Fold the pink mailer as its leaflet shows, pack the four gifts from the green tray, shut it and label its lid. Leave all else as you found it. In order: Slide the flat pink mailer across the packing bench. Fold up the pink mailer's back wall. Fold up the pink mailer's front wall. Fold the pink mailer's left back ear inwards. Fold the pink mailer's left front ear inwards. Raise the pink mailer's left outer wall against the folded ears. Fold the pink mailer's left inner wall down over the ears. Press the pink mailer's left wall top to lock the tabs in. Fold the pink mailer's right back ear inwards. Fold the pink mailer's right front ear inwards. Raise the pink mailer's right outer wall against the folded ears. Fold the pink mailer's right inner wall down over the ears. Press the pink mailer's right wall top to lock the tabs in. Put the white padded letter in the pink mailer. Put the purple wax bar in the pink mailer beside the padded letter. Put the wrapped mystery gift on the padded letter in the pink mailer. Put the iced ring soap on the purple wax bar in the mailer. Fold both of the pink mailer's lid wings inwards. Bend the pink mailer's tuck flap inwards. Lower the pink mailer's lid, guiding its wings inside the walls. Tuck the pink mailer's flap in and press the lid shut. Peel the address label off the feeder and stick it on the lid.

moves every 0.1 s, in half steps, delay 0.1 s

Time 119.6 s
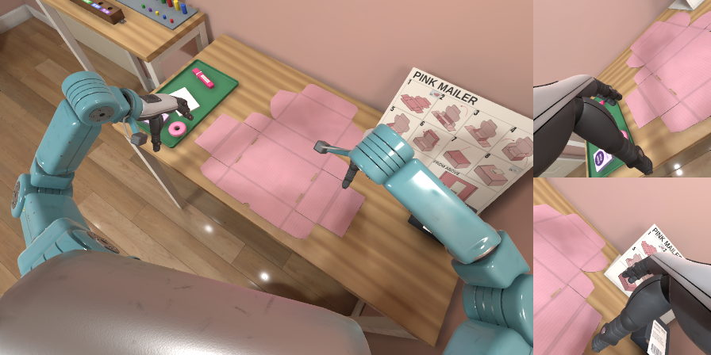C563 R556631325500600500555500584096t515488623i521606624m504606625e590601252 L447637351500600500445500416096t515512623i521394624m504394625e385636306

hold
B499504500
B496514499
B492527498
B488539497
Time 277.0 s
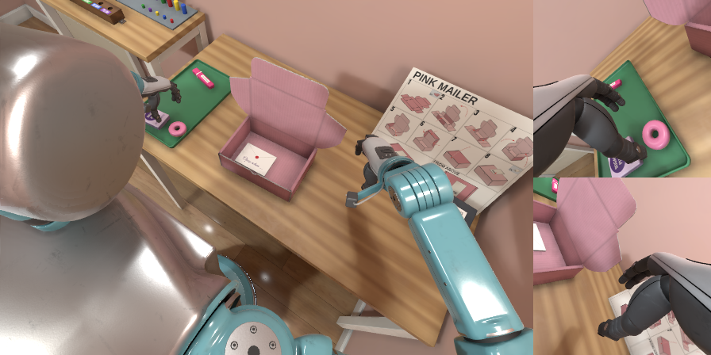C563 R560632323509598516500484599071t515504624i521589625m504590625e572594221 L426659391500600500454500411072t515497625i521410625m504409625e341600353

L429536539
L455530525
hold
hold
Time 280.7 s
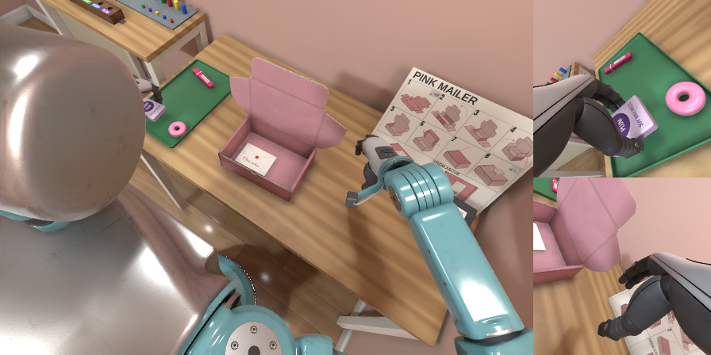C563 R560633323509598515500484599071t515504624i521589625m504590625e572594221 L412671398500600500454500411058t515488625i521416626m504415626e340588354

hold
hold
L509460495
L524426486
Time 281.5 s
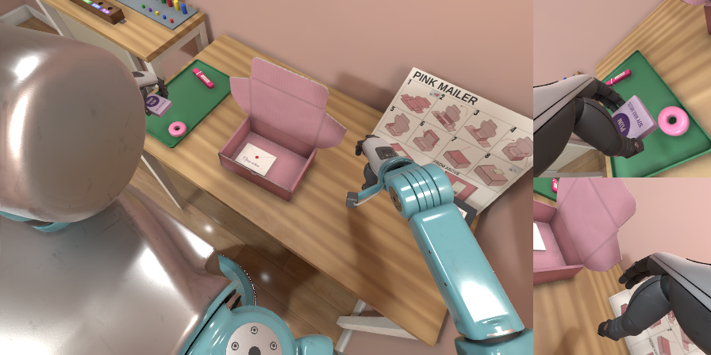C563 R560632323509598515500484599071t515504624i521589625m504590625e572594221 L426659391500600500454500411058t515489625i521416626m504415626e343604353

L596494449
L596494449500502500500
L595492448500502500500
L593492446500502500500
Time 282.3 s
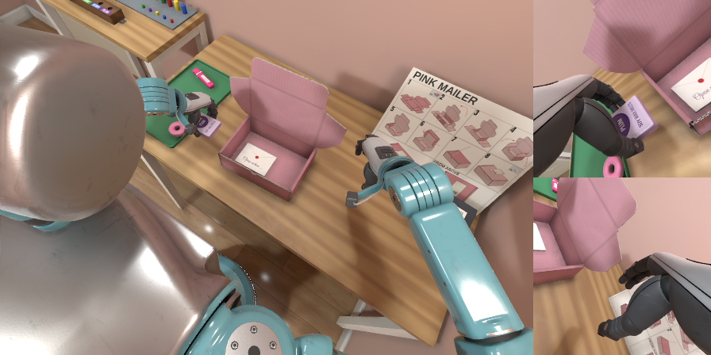C563 R560632323509598515500485599071t515504624i521589625m504590625e572594221 L466656369500600500451500413058t515489625i521416626m504415626e389640359

L597498455
L597500457
L599500459
L599502461500502498500e596492480
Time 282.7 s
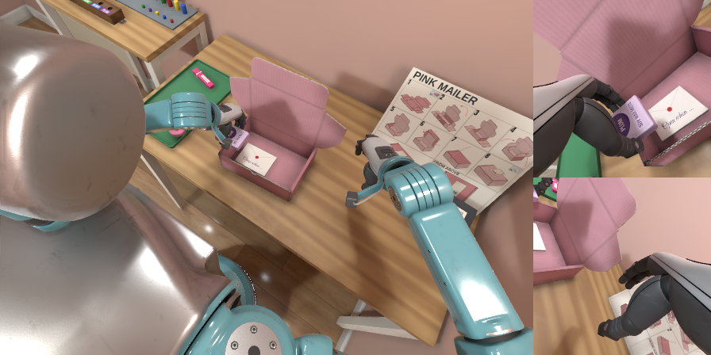C563 R560633323509598515500485599071t515504624i521589625m504590625e572594221 L487656360500600500451500413058t515489625i521416626m504415626e413642356

L599502461e590474493
L598502463e585454504
L598504463e584456492
L594510464e579472472
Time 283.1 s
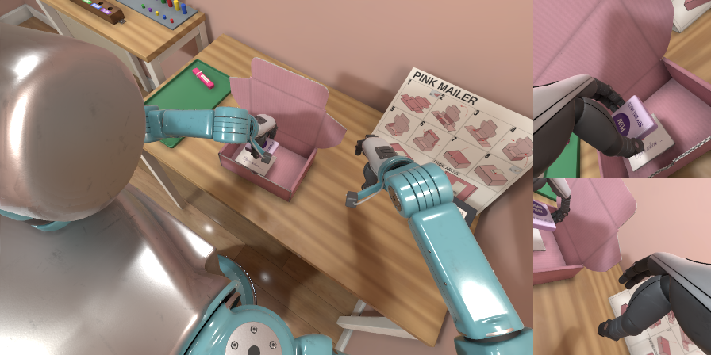C563 R560632323509598515500484599071t515504624i521589625m504590625e572594221 L508656352500600500450500413058t515489625i521416626m504415626e432634355

L571540473
L540574486
L517592493
L509590495
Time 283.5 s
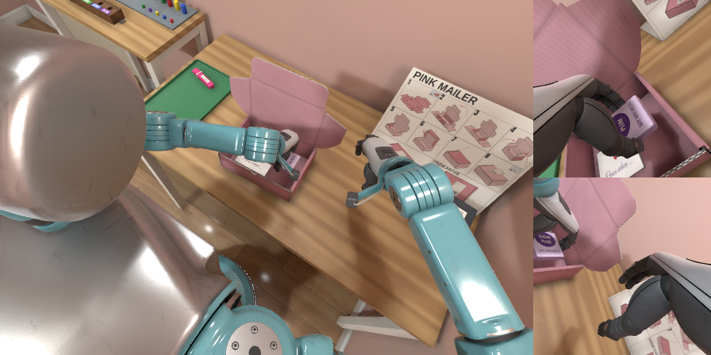C563 R560633323509598515500485599071t515504624i521589625m504590625e572594221 L519669348500600500450500413058t515489625i521416626m504415626e438636348

L506576497
L502560498t501491499
L498534500t500496500i500503500m500502500e494504499
L498512500t500501500i500499500m500499500e499498504
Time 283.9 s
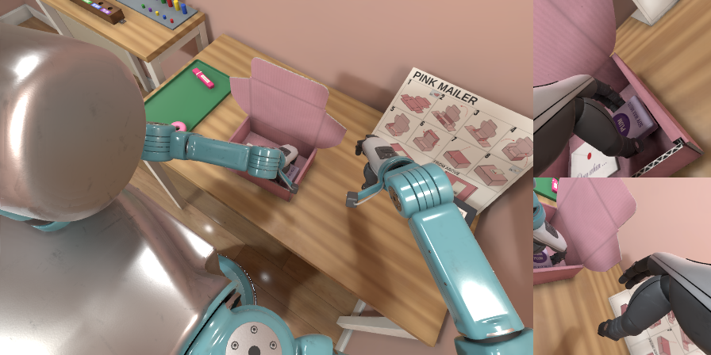C563 R560632323509598515500484599071t515504624i521589625m504590625e572594221 L520682347500600500450500413058t516489625i521416626m504416626e436640345

Lt500501500
Lt500501500i500498500m500498500
Lt500502500i500497500m500497500
Lt500505500i500495500m500495500
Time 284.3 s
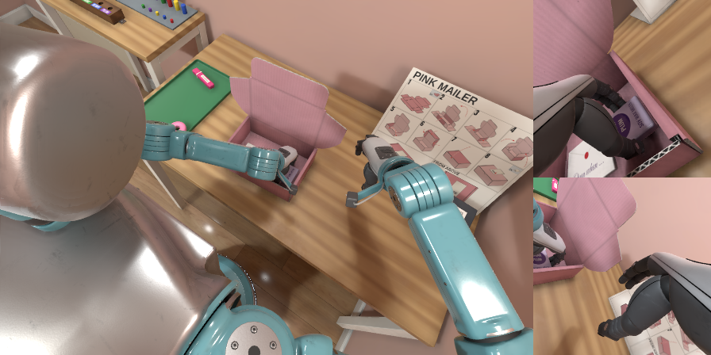C563 R560633323509598515500484599071t515504624i521589625m504590625e572594221 L520682347500600500450500413062t515491625i522414626m504414626e436640346

Lt500506500i500495500
Lt500505500
hold
L500498500
L500466500
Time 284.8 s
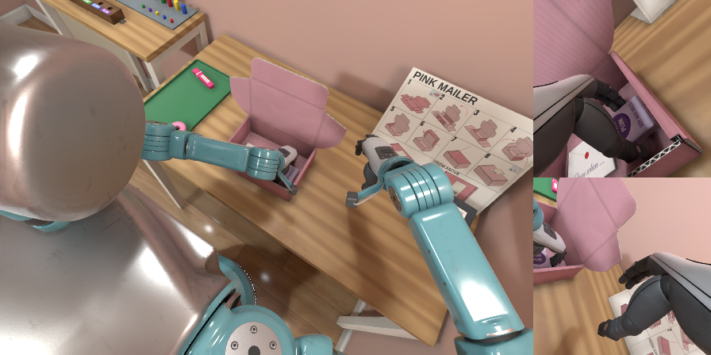C563 R560633323509598515500484599071t515504624i521589625m504590625e572594221 L520682347500600500450500413073t515497625i522409626m504409626e436640346

L500424500t500499500m500501500
L496400503t500494500i500506500m500507500
L488400504500502502500t500489500i500511500m500512500
L460424514t500489500i500511500m500512500e485480535
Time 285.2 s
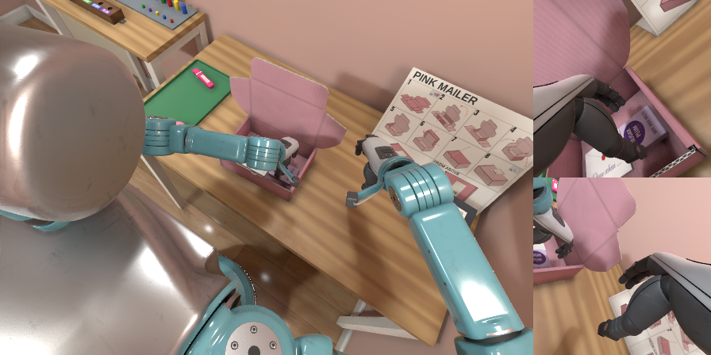C563 R560632323509598516500484599071t515504624i521589625m504590625e572594221 L519666348501600500450500414066t515494625i522412626m504413626e438635349

L427458529500504502500t500490500i500511500m500511500
L409482538500504500500t500492500i500505500m500506500e421502552
L401492539500504500500t500498500i500506500m500504500e408492558
L400494537498504500500t500497500e403490553
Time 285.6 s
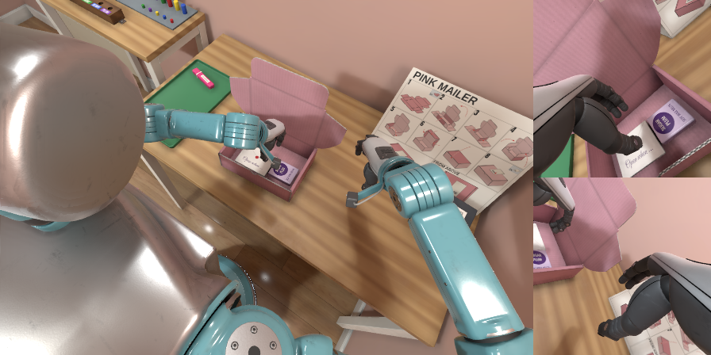C563 R560632323509598516500484599071t515504624i521589625m504590625e572594221 L504657354501600501447501415042t516482625i522424626m504426626e423634360

L400494537498504502500t500498499i500503499m500502499
L401496541498504502500t500499500i500501500m500500499
L401496545500506502500t500499500
L411498556500506502500m500499500
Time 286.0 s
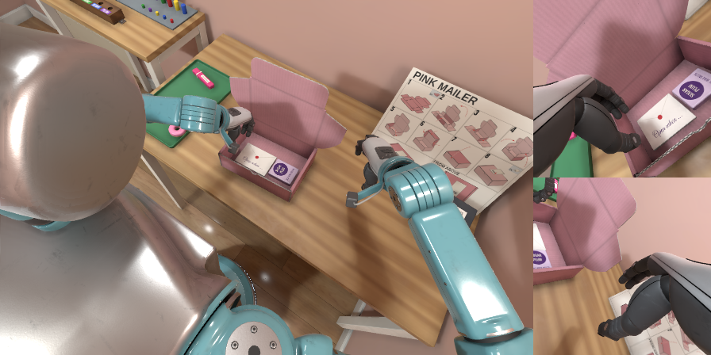C563 R560633323509598516500484599071t515504624i521589625m504590625e572594221 L482656362500600500445500417038t516480624i521427625m504427625e400632366

L421500568500506500500e387464515
L438502584500508500500e400464509
L451502594500508500500e419468502
L464506600498508500500
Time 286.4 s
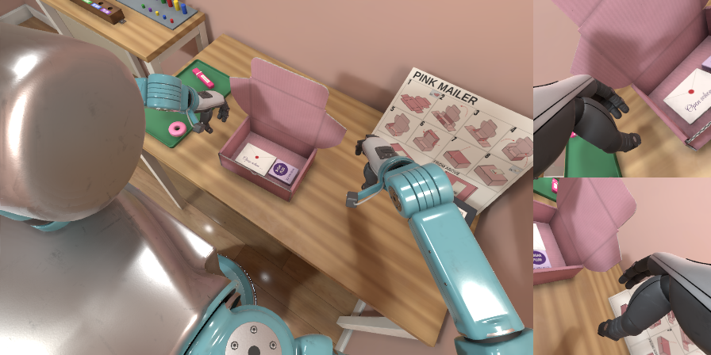C563 R560633323509598516500484599071t515504624i521589625m504590625e572594221 L467656377500600500440500420038t516480625i521427626m504427625e379626368

L471506603500508500500
L473506603500510500500
L473506603502510500500
L475506603502508500500
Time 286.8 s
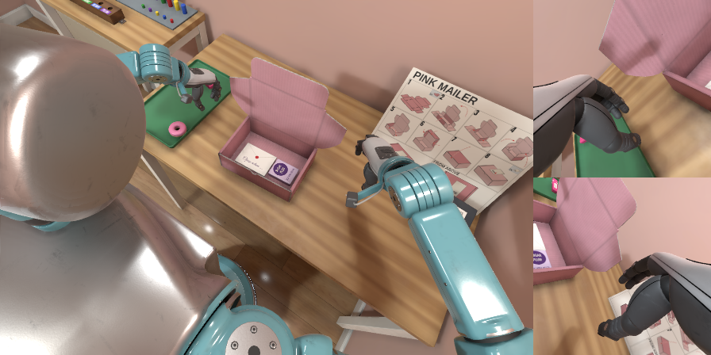C563 R560632323509598516500484599071t515504624i521589625m504590625e572594221 L460657399500600499435499424038t516480625i521427626m504427625e372620369

L475506605500508500500
L473506603500508500500
L473504603502510500500
L473506603502510500500
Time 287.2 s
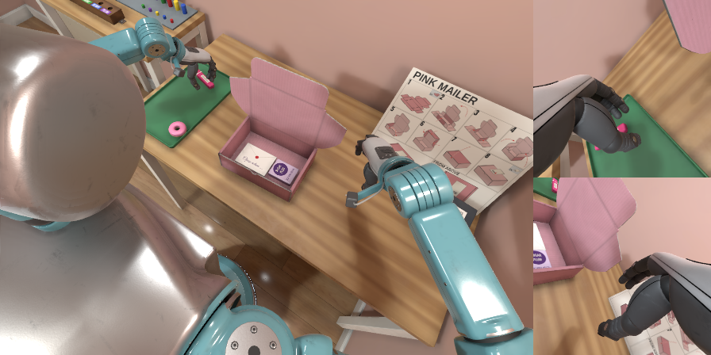C563 R560633323509598516500484599071t515504624i521589625m504590625e572594221 L454659421500600499430499429038t516480625i521427626m504427625e374617371

L475508603502508500500
L475522593502508500500
L479538578502506502500
L487532548500504502500
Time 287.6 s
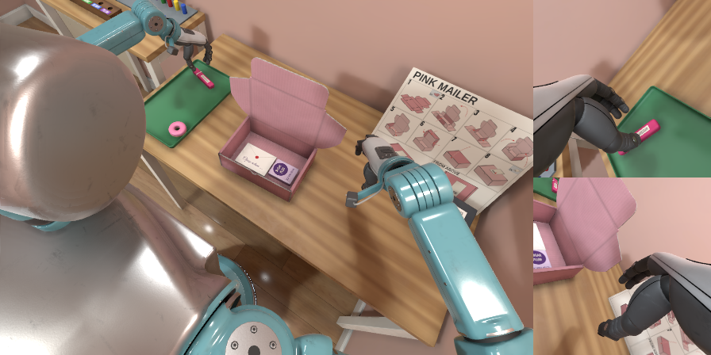C563 R560633323509598515500484599071t515504624i521589625m504590625e572594221 L449662442501600500425500433038t516480625i521427626m504427625e383616374

L495516519
hold
hold
hold
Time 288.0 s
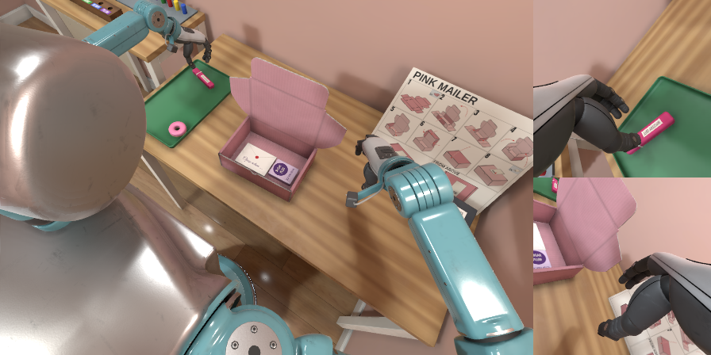C563 R560632323509598516500484599071t515504624i521589625m504590625e572594221 L447665446500600500425500434038t516480625i521427626m504427625e385616374

L500536500
L500566500500502500500
L500570500
L500554502
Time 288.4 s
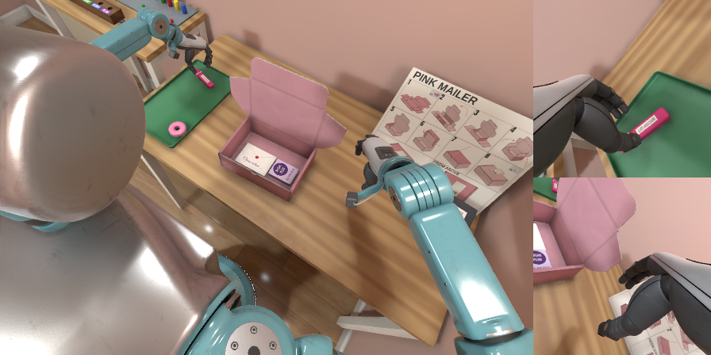C563 R560633323509598515500484599071t515504624i521589625m504590625e572594221 L447674446500600499424500435038t516480625i521427626m504427625e388620373

L500542500
L500534500
L498520500
hold
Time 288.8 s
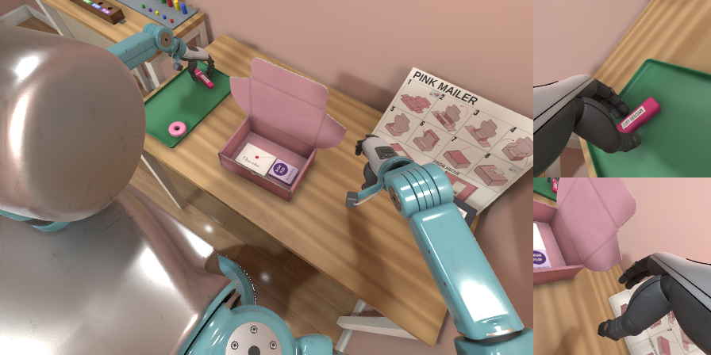C563 R560632323509598515500484599071t515504624i521589625m504590625e572594221 L447682446500600499424499435038t516480625i521427626m504427625e390622372

L500500500
Lt500497500i500504500m500502501
Lt500491500i500510500m500508501
Lt500488500i500513500m500512500
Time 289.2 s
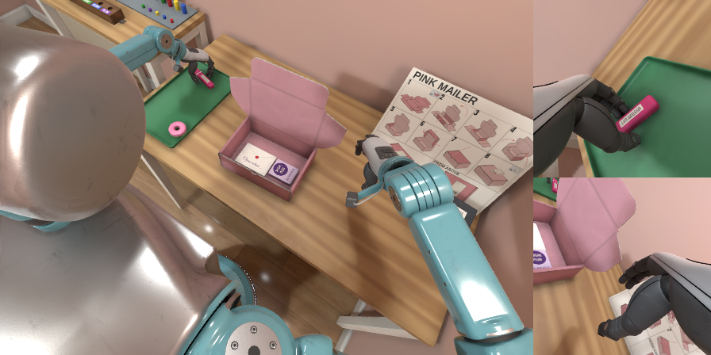C563 R560633323509598515500484599071t515504624i521589625m504590625e572594221 L447683446500600500424500435032t516477625i522431626m504429626e390622372

Lt499489500i500507500m500512500
Lt500500499i500503499m500506499
Lt500497499i499505499m500501499
Lt501492497i499507498m500501498
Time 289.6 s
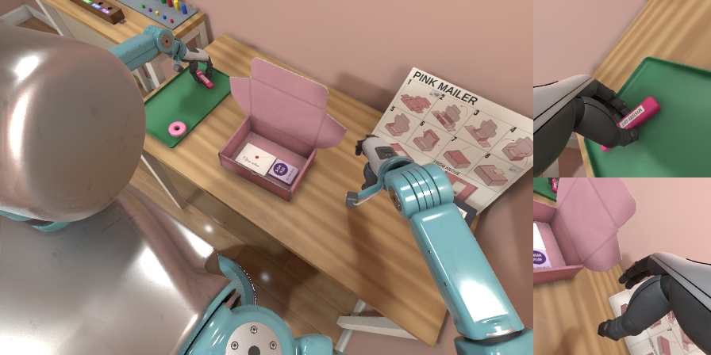C563 R560633323509598515500484599071t515504624i521589625m504590625e572594221 L447682446500600500424500435021t515474625i521437626m504437626e390622372

Lt501487497i499508498m500502499
L500498500t501487497
L500480500m500503499
L500458500i500508497
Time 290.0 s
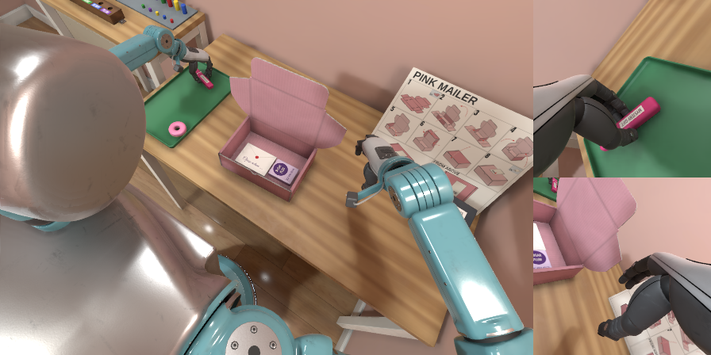C563 R560633323509598515500484599071t515504624i521589625m504590625e572594221 L447681446500600500424500435020t515472624i521438626m504437626e390622372

L500446500t501489497
L500450500e483476507
L500468500
hold
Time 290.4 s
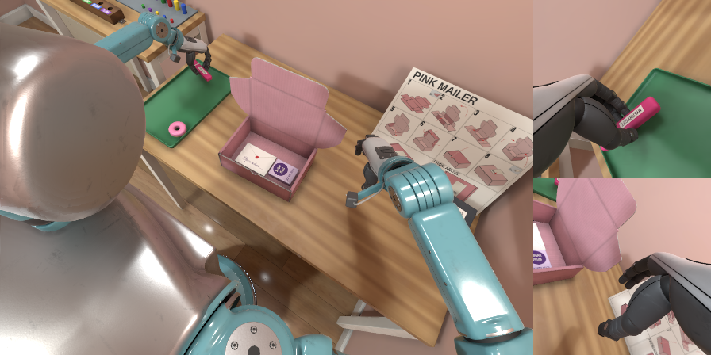C563 R560632323509598516500484599071t515504624i521589625m504590625e572594221 L447672446500600500424500435020t515472624i521438626m504437625e387619373

L500500500
hold
hold
L502460490
L508426473500498500500
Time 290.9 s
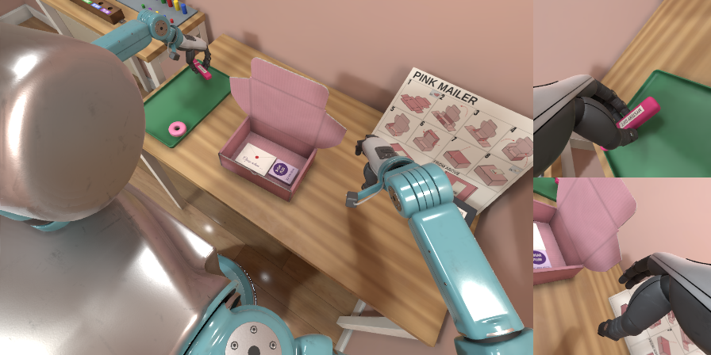C563 R560633323509598515500485599071t515504624i521589625m504590625e572594221 L448669445500600499424500435020t515472624i521438626m504437625e385617374

L514434443502494500500
L522466414500490500500
L526488399498490500500
L527492397498490500500
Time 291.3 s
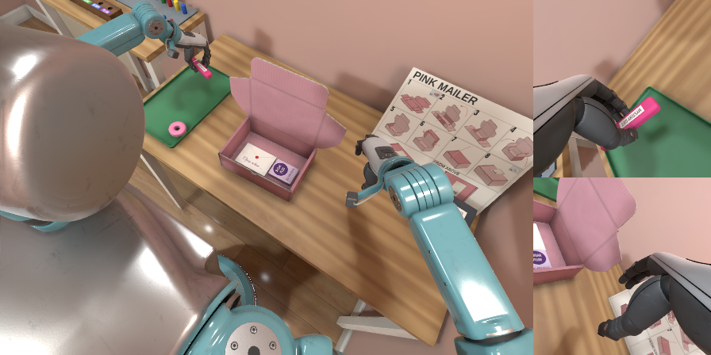C563 R560633323509598515500484599071t515504624i521589625m504590625e572594221 L452659429500600500428500430020t515472624i521438626m504437625e375616371

L529494395500490498500
L529494395500490498500
L527494395498492500500
L527494397498492500500
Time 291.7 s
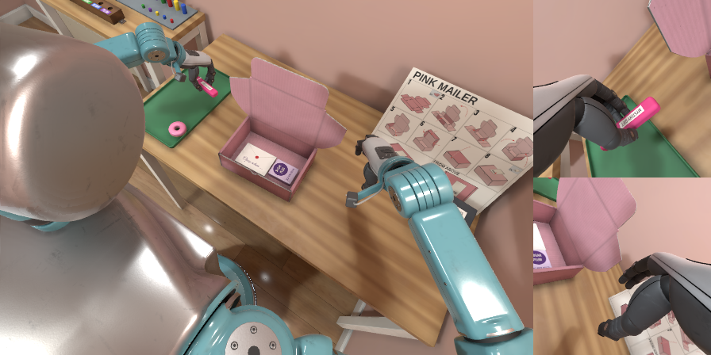C563 R560633323509598515500484599071t515504624i521589625m504590625e572594221 L458658407500600501433500425020t515472624i521438625m504437625e371619369

L527494395498490500500
L529494395498490500500
L529494397498490500500e538524500
L531494398500490500500
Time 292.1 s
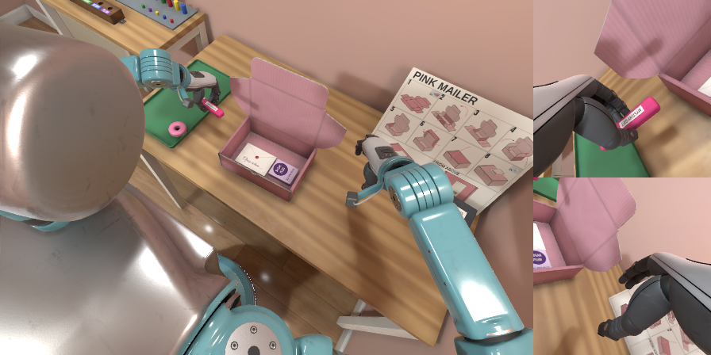C563 R560632323509598515500484599071t515504624i521589625m504590625e572594221 L464657385500600500439500421020t515472624i521438625m504437625e377624368

L543494405500490500500
L558496415498490500500
L577498430498492500500
L589502448500492500500
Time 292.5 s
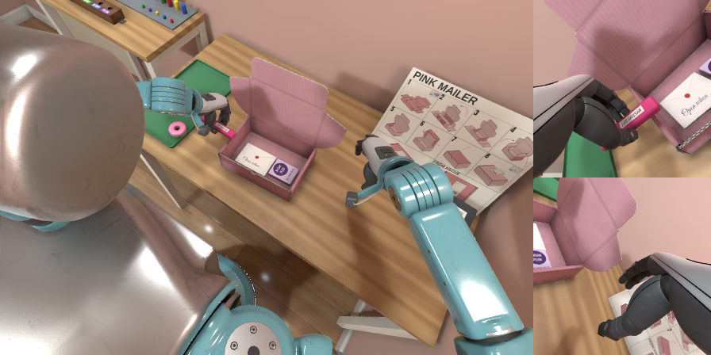C563 R560632323509598515500485599071t515504624i521589625m504590625e572594221 L476656367500600500445500416020t515472624i521438625m504437625e396632367

L597506461500492500500e617510483
L599512471500494500500
L578540482500496500500
L549570489
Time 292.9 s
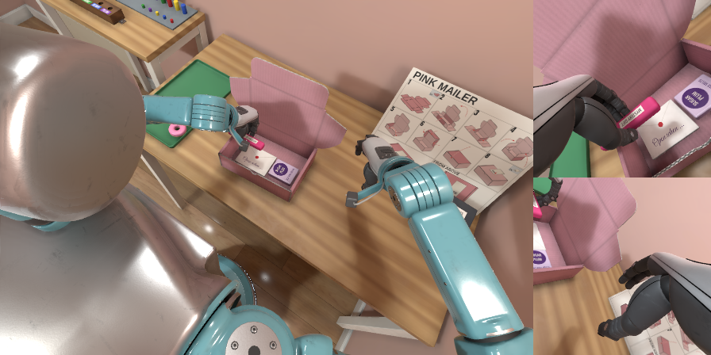C563 R560633323509598515500484599071t515504624i521589625m504590625e572594221 L495660361500600500449500414020t515472624i521438625m504437625e417634362

L521588495
L506588499
L498574502e482520487
L498554502t501492498i499506499e487512492
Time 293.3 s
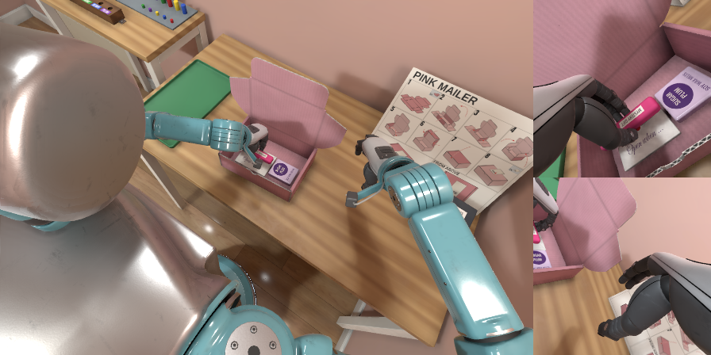C563 R560632323509598515500484599071t515504624i521589625m504590625e572594221 L498677360500600500449500414020t515472624i521438625m504437625e416640358

L498530500t500497500i500502500m500501500e493506495
Lt500501500i500499500m500499500
L498502500t500501500m500498500
Lt500502500i500498500m500498500
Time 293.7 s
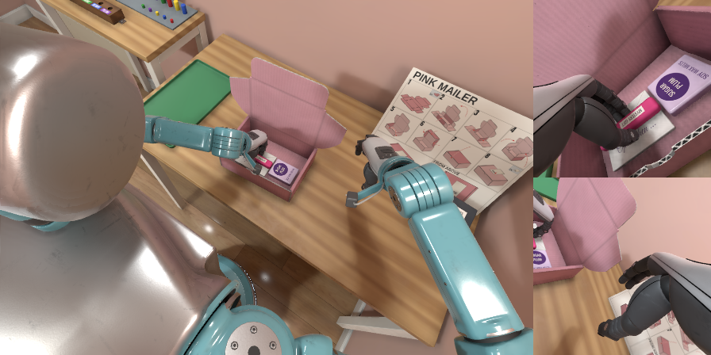C563 R560632323509598515500484599071t515504624i521589625m504590625e572594221 L498681360500600500449500414023t515474625i521436626m504435626e414640357

L500500500t500502500i500498500m500497500
Lt500505500i500493500m500494500
Lt500503500
hold
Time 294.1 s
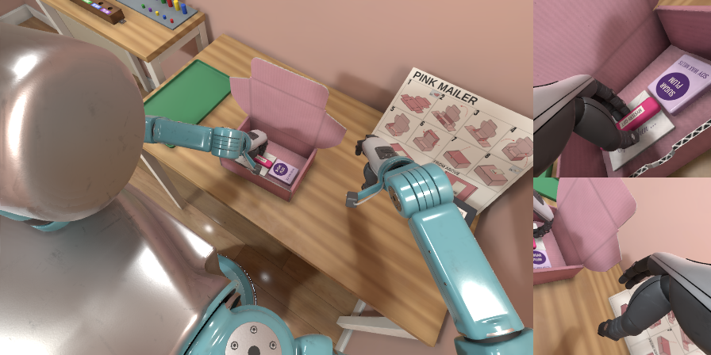C563 R560633323509598515500484599071t515504624i521589625m504590625e572594221 L498681360500600500449500414032t515477625i521431626m504430626e414640357

Lm500499500
L500494500
L500462500
L500428500t500501500i500499500m500499500
